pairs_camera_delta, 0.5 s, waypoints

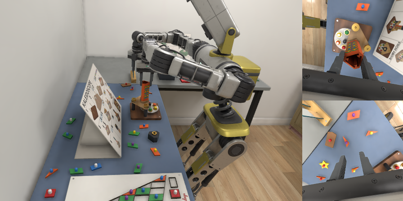R -93 -195 1389, -8 86 50, 90 28 -34, 34. L -28 -91 1154, -9 86 50, -99 -2 -14, 40. Base. Camera 675, 9 -87 -49

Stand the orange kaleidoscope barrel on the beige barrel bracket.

R: position x=+0 y=+0 z=+0 | L: position x=-1 y=+5 z=+3 grip=-3 | base forward=+0 left=+0 turn_left=+0.0
